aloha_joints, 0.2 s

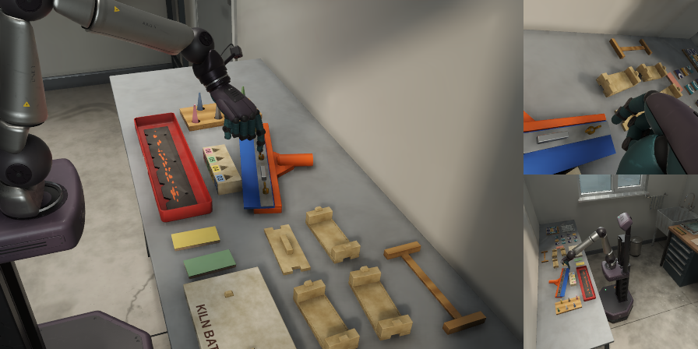R joints 5 14 14 101 -46 56 88, 537 -35 990, 1 -1 -100, 56 -83 1, 54, tips 15 -1 124, 15 94 125, 6 43 74, -10 40 66, -21 39 59. Torso joints 592. Base. Camera 250 -1001 1578, 27 78 -56, 95 -32 1
[0.079, 0.249, 0.242, 1.771, -0.806, 0.971, 1.542, 0.57, 0.015, -0.001, 0.124, 0.015, 0.094, 0.125, 0.006, 0.043, 0.074, -0.010, 0.040, 0.066, -0.021, 0.039, 0.059, 0.592, 0.000, 0.000, 0.000]

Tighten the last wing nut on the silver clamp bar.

[0.032, 0.149, 0.292, 1.808, -0.755, 1.023, 1.489, 0.57, 0.015, -0.001, 0.124, 0.015, 0.094, 0.125, 0.006, 0.043, 0.074, -0.010, 0.040, 0.066, -0.021, 0.039, 0.059, 0.591, 0.000, 0.000, 0.000]
